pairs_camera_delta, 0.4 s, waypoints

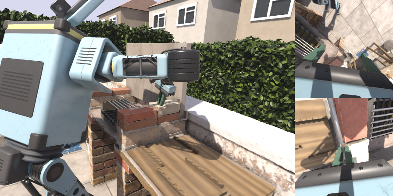R 71 25 950, -21 85 49, -55 -51 66, 9. L -568 -241 1198, -5 96 26, -91 -15 38, 110. Base. Camera 506, 5 -96 -26

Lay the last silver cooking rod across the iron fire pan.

R: position x=-79 y=-35 z=+57 rotation rx=-0.3 ry=-21.5 rz=-10.8 grip=-9 | L: position x=+0 y=+0 z=+0
